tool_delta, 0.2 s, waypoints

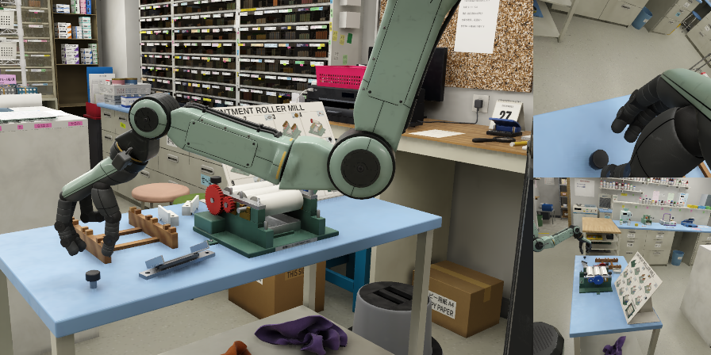R -301 340 942, 1 100 1, -96 1 26, 40, tips 19 27 149, 31 86 150, 8 85 150, -13 48 79. Base. Camera 420, 0 22 98, 100 -2 0

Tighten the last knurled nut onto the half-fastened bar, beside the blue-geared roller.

R500501505499501500501t500500500i500500500m500500501r500500499 B500500500
